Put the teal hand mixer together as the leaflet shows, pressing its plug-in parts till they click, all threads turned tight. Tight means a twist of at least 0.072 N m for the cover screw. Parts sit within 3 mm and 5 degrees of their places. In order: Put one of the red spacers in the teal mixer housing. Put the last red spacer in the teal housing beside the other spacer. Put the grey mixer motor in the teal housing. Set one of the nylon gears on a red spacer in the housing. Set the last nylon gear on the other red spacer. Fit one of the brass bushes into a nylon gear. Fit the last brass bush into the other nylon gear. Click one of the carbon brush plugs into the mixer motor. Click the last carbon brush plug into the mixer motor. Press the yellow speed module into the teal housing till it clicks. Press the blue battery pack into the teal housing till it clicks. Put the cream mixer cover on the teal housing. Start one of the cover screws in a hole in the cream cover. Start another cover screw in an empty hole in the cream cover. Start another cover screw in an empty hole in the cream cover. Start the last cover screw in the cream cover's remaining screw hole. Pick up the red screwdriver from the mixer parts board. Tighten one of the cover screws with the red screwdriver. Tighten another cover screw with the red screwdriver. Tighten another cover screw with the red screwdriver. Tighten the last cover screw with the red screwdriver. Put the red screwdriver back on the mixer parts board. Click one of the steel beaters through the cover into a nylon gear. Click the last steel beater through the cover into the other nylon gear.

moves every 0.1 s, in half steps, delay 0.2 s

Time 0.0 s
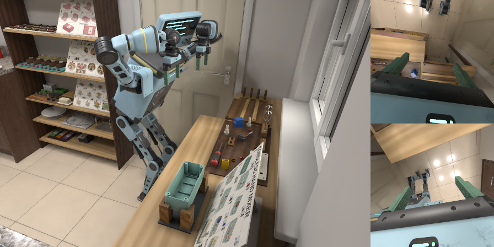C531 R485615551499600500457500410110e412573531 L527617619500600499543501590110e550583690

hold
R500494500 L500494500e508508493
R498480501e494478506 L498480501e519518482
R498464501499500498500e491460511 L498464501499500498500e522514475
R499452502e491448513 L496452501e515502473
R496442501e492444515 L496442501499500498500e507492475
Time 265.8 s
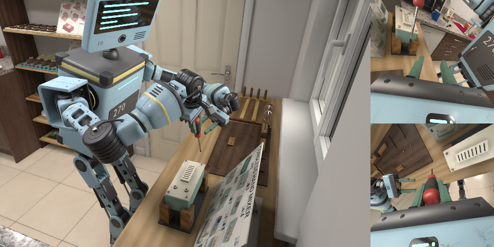C531 R513622447513596524450527418029e445603394 L520647486429535439430476567042e515633583

R520474464474474510500e519444536
R510492478485486507500e510472520
hold
hold
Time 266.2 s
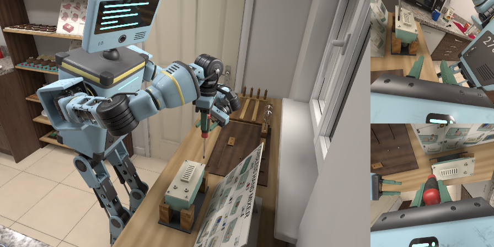C531 R519616439501600503470503405029e453587405 L520647486429535439430476567042e515633583

hold
R502502499499454498500e489478499
R502502499499410498500e487472500
R500496500500396500500
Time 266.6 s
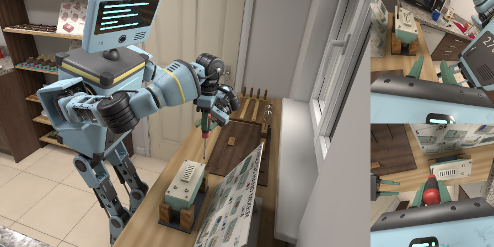C531 R519615438500600500472500404029e453585406 L520647486429535439430476567042e515633583

R499500498500394500500e504504501
R501500498500394500500e500500500
R500498500500394500500e494486502
R500498500498392499500
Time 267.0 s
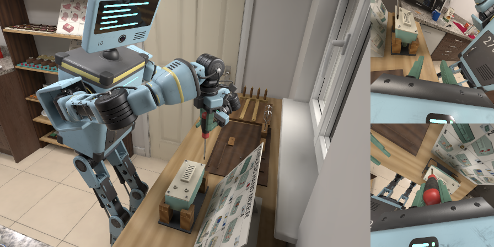C531 R519615437500600500553501415029e452582406 L520647486429535439430476567042e515633583

R500498500498392499500
R502502499500394500500e504508501
R502500499500394500500
R500500500499392498500e496490499
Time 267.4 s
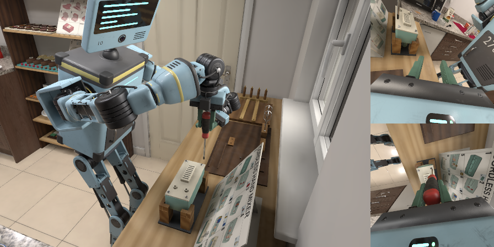C531 R519615437499600500598500480029e452582406 L520647486429535439430476567042e515633583

R501500502498392499500
R500498500499394498500e500498500
R501500502500394500500
R502500499500392500500
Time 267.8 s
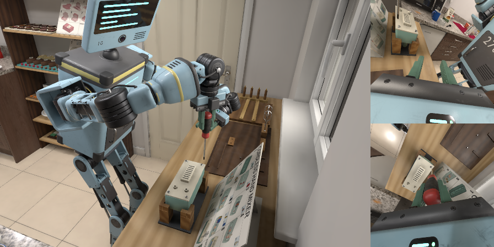C531 R520615437500600499582500557029e452581406 L519647486429535439430476567042e515633583

R502500499498402501500e502506501
R500500500498440501500
R499498502500478500500
hold
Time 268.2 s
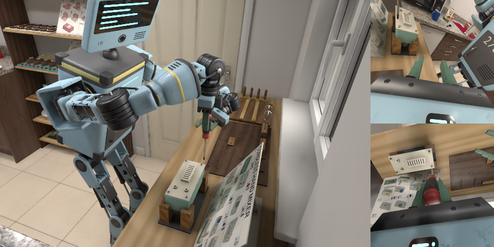C531 R520615437500600499523501597029e453583406 L520647486429535439430476567042e515633583

hold
R485514505
R471528509
R475530506
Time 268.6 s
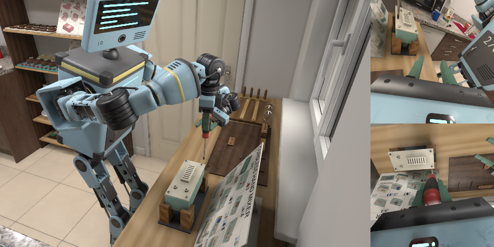C531 R519615438500600500518500598029e453583406 L520647486429535439430476567042e515633583

R489524504
R498520501
R500516500
R500508500
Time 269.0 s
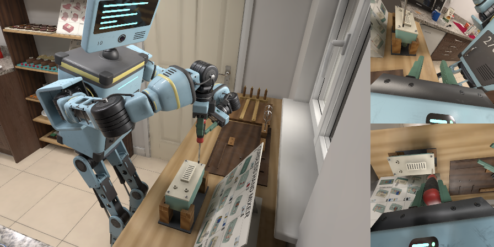C531 R515622439500600500519500598029e450586402 L519647486429535439430476567042e515633583

hold
hold
hold
R500494500
R502482499
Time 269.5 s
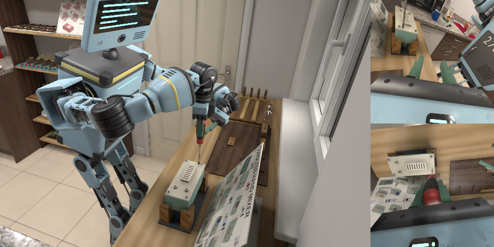C531 R515622439500600500519500598029e450587402 L519647486429535439430476567042e515633583

R511480496
R519492494e508490512
R515508495e504496505
R508514498
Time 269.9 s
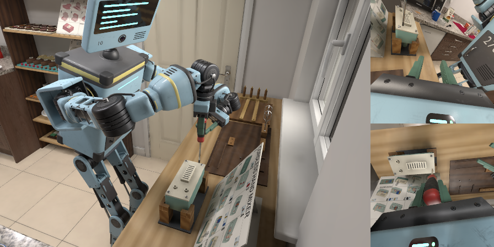C531 R516620438500600500519500598029e451586403 L520647486429535439430476567042e515633583

R501512498
hold
R500506500
R500506500
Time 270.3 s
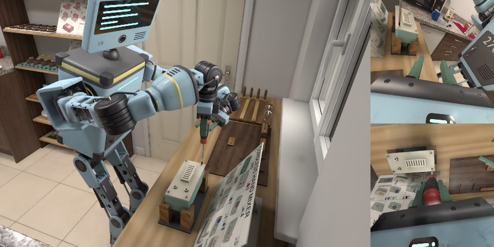C531 R518621438500600500519500598029e452586404 L520647486429535439430476567042e515633583

R500506500500506500500
R500506500500548500500
R499506498500592500500
R499506498501612502500e496492499
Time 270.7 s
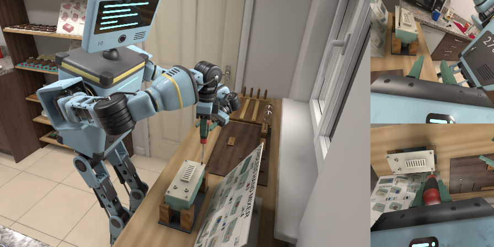C531 R518621438500600499525501597029e452586404 L520647486429535439430476567042e515633583

R500506500502616501500
R498506501502618501500
R498504501500616500500e494488500
R499504502502616501500
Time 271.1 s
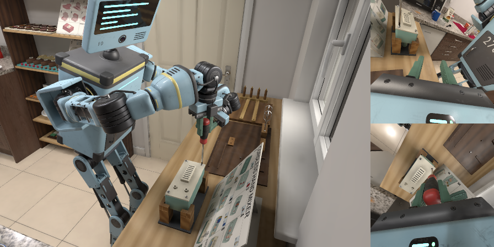C531 R518621437500600499588500547029e451584404 L519647486429535439430476567042e515633583

R499504502502618501500
R501504502502616501500e496490501
R501502502502614501500
R501502504502616499500
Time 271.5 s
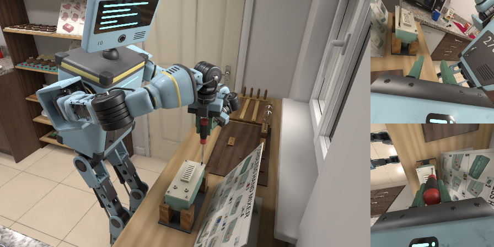C531 R518622437500600499596500472029e450582404 L520647486429535439430476567042e515633583

R501502504502616499500e494488500
R501502504504616499500
R501502504504616499500
R503502503503614497500e494486500
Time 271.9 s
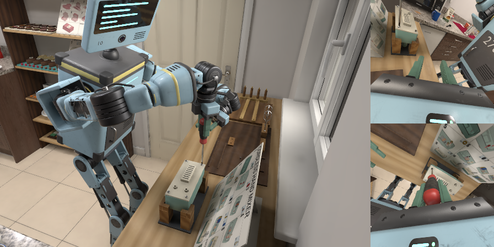C531 R518622437499600499530500405029e450579404 L519647486429535439430476567042e515633583

R503502503501616498500
R502502501501616498500
R502502501501614498500e492484502
R504502501503614497500
